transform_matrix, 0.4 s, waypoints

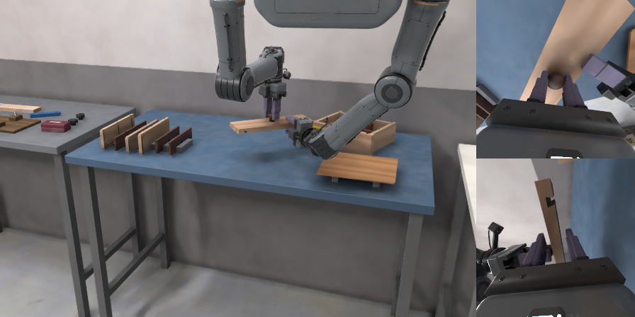R 460 104 120, 86 51 0, 0 0 -100, 40. L 464 171 153, -1 0 -100, -65 -76 0, 31. Base. Camera -1215 -4 654, 91 16 -37, 17 -98 -1
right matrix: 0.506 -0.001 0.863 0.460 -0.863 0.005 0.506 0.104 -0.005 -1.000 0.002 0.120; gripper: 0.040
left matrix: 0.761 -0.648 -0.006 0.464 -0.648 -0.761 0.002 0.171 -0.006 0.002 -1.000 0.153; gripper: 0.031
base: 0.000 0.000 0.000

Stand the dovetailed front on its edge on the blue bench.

right matrix: 0.503 -0.005 0.864 0.464 -0.864 0.004 0.503 0.106 -0.006 -1.000 -0.002 0.120; gripper: 0.000
left matrix: 0.761 -0.648 -0.007 0.464 -0.648 -0.761 0.002 0.171 -0.006 0.003 -1.000 0.154; gripper: 0.000
